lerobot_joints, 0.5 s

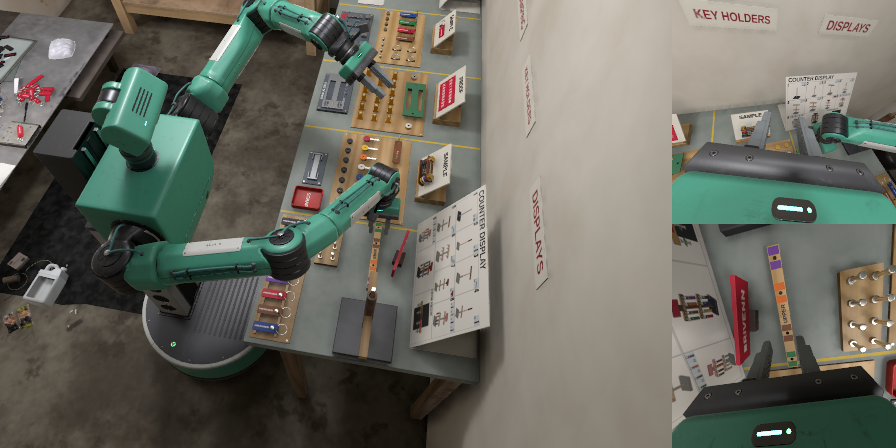R joints 101 -7 -110 58 103 -86 -28, 668 91 106, 5 -19 -98, -100 -1 -5, 35. L joints 135 68 -105 111 89 -55 -150, 624 320 454, 81 -29 -50, -34 -94 0, 37. Torso joints 574. Base. Camera 651 -632 1299, -8 51 -85, 98 17 1
{"right_j1.pos": 101.0, "right_j2.pos": -7.4, "right_j3.pos": -110.3, "right_j4.pos": 57.6, "right_j5.pos": 102.9, "right_j6.pos": -86.3, "right_j7.pos": -28.2, "right_grip.pos": 32, "left_j1.pos": 135.4, "left_j2.pos": 67.6, "left_j3.pos": -104.9, "left_j4.pos": 110.9, "left_j5.pos": 88.8, "left_j6.pos": -55.1, "left_j7.pos": -150.5, "left_grip.pos": 34, "t1.pos": 573.9, "forward.pos": 0.0, "left.pos": 0.0, "turn_left.pos": 0.0}

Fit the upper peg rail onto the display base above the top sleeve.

{"right_j1.pos": 97.3, "right_j2.pos": -10.7, "right_j3.pos": -109.9, "right_j4.pos": 51.1, "right_j5.pos": 103.9, "right_j6.pos": -87.2, "right_j7.pos": -31.4, "right_grip.pos": 32, "left_j1.pos": 135.5, "left_j2.pos": 67.6, "left_j3.pos": -104.8, "left_j4.pos": 110.8, "left_j5.pos": 88.9, "left_j6.pos": -55.2, "left_j7.pos": -150.4, "left_grip.pos": 34, "t1.pos": 573.1, "forward.pos": 0.0, "left.pos": 0.1, "turn_left.pos": 0.0}
